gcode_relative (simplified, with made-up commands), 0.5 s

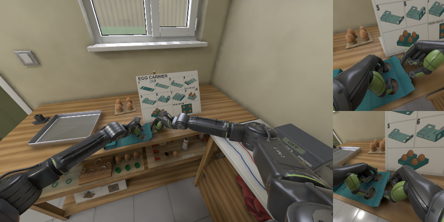R 581 -68 15, 1 71 -71, 100 -2 0, 9, tips 14 30 124, 15 65 126, 6 43 74, -10 41 66, -21 39 59. L 584 -16 -1, 0 -51 -86, -100 1 -1, 10, tips 17 -29 106, 18 -64 107, 6 -45 63, -10 -43 56, -22 -42 51. Base. Camera 105 -25 519, 76 -22 -61, -28 -96 0

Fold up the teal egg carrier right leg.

T1 G91 G1 X0.2 Y11.7 Z12.2 A-0.1 B0.3 C-0.2 S10.0
T2 G91 G1 X0.2 Y-0.2 Z-0.7 A0.0 B0.0 C0.0 S0.0
T2 M100 (thumb) 0.9 -5.1 -2.0
T2 M100 (index) 1.1 4.3 -2.1
